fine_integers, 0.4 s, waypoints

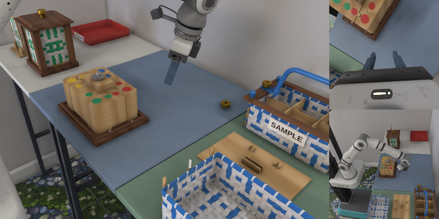R 616 20 137, -20 21 -96, 73 68 0, 50. Base. Camera 164 -538 517, 50 65 -57, 80 -60 2
61562,1970,13652,-11507,-26299,-1647,4963,0,0,0

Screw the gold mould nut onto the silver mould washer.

68521,-1023,11126,-3291,-29758,-212,4963,-67,0,0
